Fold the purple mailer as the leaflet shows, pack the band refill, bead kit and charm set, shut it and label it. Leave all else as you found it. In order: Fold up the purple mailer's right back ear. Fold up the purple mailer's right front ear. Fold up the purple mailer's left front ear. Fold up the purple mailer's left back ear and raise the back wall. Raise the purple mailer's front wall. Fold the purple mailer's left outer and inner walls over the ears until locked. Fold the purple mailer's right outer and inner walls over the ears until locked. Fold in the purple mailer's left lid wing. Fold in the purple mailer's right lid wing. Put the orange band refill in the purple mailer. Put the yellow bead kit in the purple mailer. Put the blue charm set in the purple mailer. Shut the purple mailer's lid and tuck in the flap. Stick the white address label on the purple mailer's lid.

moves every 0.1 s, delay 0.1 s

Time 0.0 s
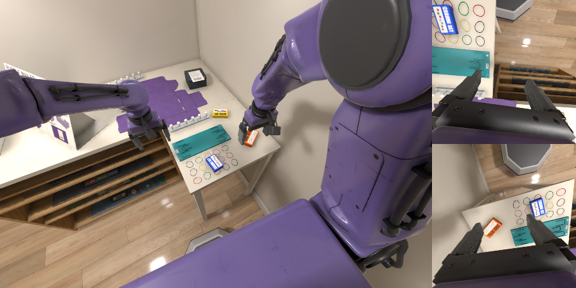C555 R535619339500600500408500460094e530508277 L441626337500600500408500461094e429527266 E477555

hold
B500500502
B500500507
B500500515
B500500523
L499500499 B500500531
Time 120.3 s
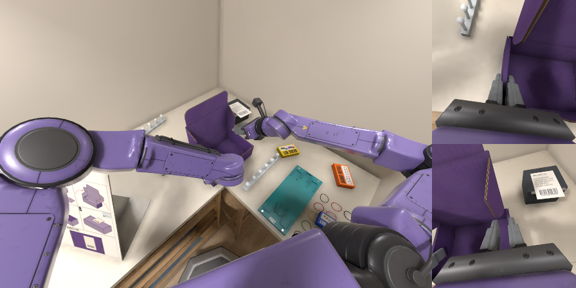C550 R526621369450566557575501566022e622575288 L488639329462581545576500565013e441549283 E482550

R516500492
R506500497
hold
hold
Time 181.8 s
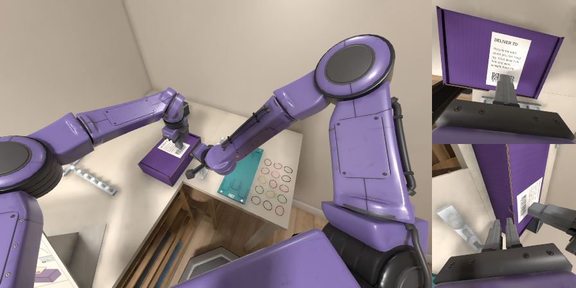C550 R477635347451566557437428529013e556533314 L462628352493600503542500591000e418559282 E482550

hold
hold
hold
hold
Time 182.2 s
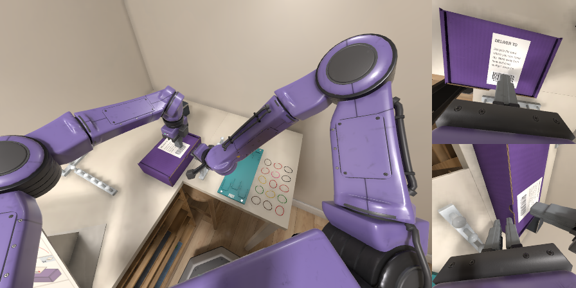C550 R478635347451566557437428529013e557533313 L461628352494600503542500591000e418558282 E482550

hold
R500500498 L500500499
hold
R500499498
hold
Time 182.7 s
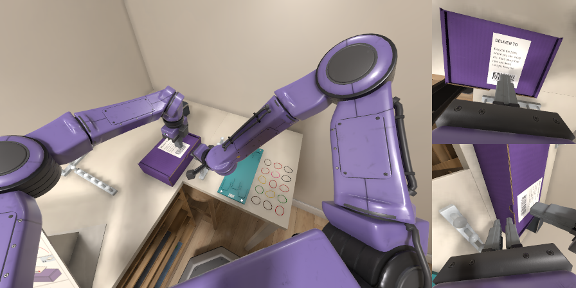C550 R478635346451566557437428529013e557533313 L461628352494600503542500591000e418558282 E482550

hold
hold
R502489502500500500540 L495494492501500501540
R505477505500501500540 L489487482502500503540
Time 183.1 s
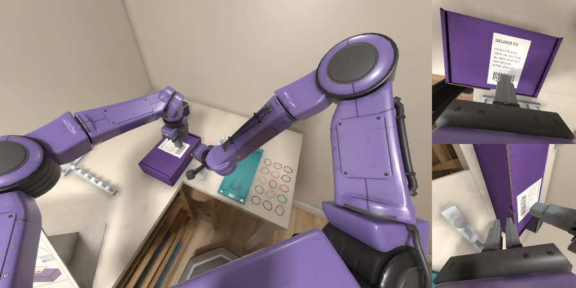C550 R478635346451566557437428529013e557533313 L461628352494600503542500591000e418558282 E482550

R511463515500503500540 L481477470503500506540
R517458525500506500528 L476470460503500508540
R523460538500509500500 L472466455504500509533
R527466548500512500500 L471465453504500509500
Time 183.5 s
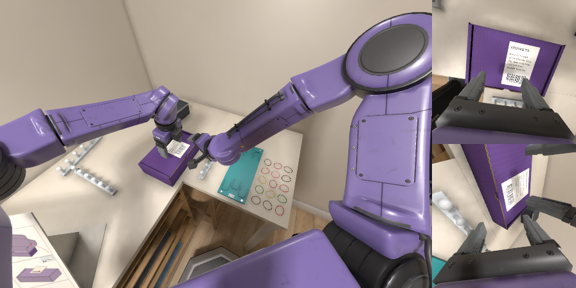C550 R482624352453566559438428532080e561526308 L456620342487599506542500591080e411552277 E482550

R529471554500514499500 L470465453504500510500
R528473554500514499500 L471466455503500510500
R524476547500513500500 L474470460502500509500
R520481537501510500500 L479476468502500507500
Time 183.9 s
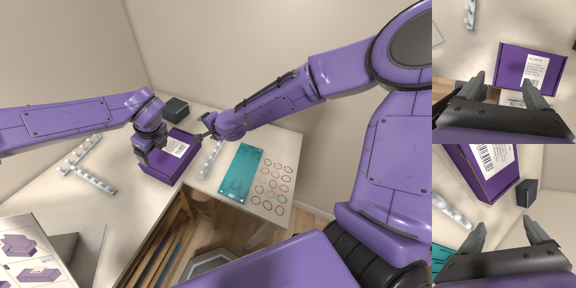C550 R491614369463567565443429541080e562520301 L446609327477597512543499591080e400541265 E482550

R513488523 L487485479
L494493490
R502498504500501500500
hold
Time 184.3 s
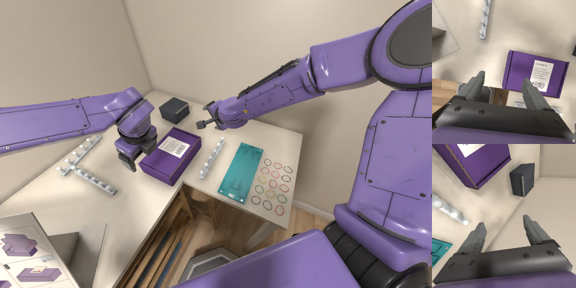C550 R495610377467566568447428544080e560517298 L442604320472595513543500590080e396536257 E482550

hold
hold
hold
hold
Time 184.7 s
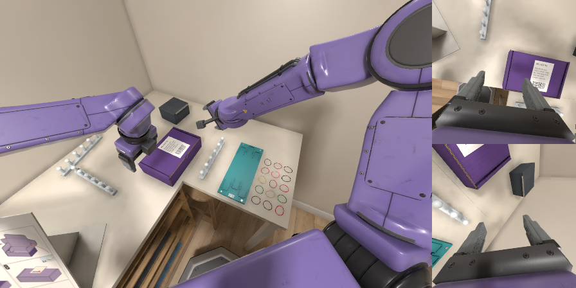C550 R495610377467566568447428545080e559517298 L442604320472595513542500591080e396536257 E482550

hold
hold
hold
hold
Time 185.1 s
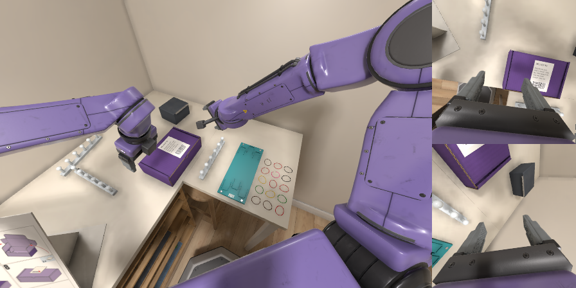C550 R495610377467566568447428545080e559517298 L442604320472595513542500591080e396536257 E482550

done
